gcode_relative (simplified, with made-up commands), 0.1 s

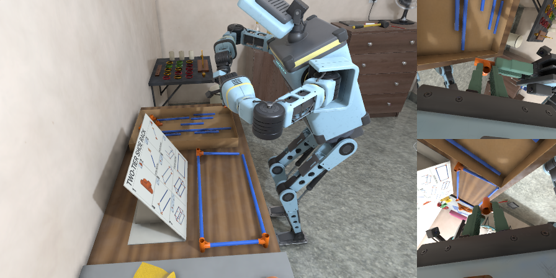R 422 -17 209, 1 71 -70, -71 -49 -51, 23. L 421 25 214, 1 -70 -71, 0 -71 70, 15. Base. Camera 514 1191 770, 0 -83 -55, -100 3 -3

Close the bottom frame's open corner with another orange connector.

T1 G91 G1 X0.1 Y-0.5 Z0.1 A0.0 B0.0 C0.0 S0.4
T2 G91 G1 X0.0 Y0.0 Z0.0 A0.0 B0.0 C0.0 S0.1
